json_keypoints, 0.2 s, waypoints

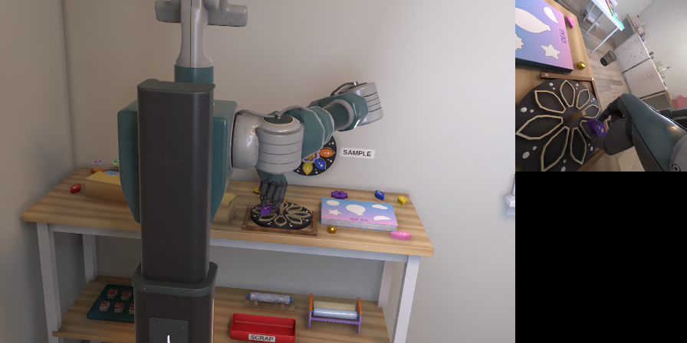R 402 -145 47, -13 16 -98, -75 -66 -1, 12, tips 14 28 125, 15 66 126, 6 44 67, -10 42 60, -21 40 54. Base. Camera -934 -203 639, 94 7 -34, 9 -99 5
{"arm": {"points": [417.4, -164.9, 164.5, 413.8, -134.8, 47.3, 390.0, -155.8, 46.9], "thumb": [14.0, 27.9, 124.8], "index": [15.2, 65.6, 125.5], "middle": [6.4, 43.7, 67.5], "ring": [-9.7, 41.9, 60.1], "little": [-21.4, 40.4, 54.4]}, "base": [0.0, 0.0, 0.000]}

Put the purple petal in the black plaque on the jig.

{"arm": {"points": [417.3, -164.7, 154.5, 409.5, -138.7, 37.2, 394.4, -151.9, 37.0], "thumb": [13.9, 32.0, 124.1], "index": [15.4, 61.5, 124.6], "middle": [6.3, 44.0, 67.3], "ring": [-9.9, 41.5, 59.4], "little": [-21.3, 40.2, 54.3]}, "base": [0.0, 0.0, 0.001]}
